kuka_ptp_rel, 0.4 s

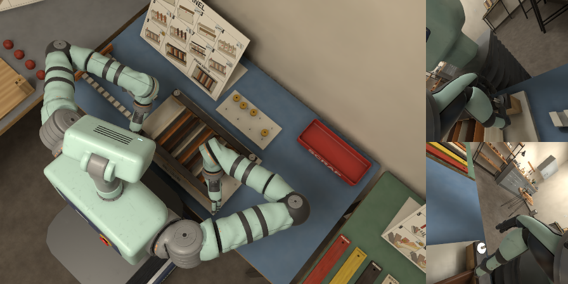R joints 86 53 -86 132 -113 123 11, 257 -183 941, 0 0 -100, -72 -69 0, 81, tips 13 -10 104, 19 85 106, 5 86 105. L joints 52 66 -61 129 136 -97 -57, 255 183 894, 0 0 -100, 90 45 0, 20, tips 14 -17 91, 14 -62 92, 5 -36 62. Torso joints 258. Base. Camera 6 -306 2305, 27 18 -95, 67 -74 5

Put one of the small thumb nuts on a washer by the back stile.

R: PTP_REL {A1 0.63, A2 -0.19, A3 -0.26, A4 -0.29, A5 0.02, A6 0.25, A7 -0.94}
R: GRIP(80.4)
R: SET_thumb({thumb_x -0.8, thumb_y 3.5, thumb_z 0.1})
R: SET_index({index_x -0.2, index_y -2.3, index_z 0.7})
R: SET_middle({middle_x 0.2, middle_y -0.8, middle_z 0.2})
L: PTP_REL {A1 0.30, A2 0.18, A3 0.07, A4 0.18, A5 0.39, A6 -0.04, A7 0.15}
L: GRIP(19.9)
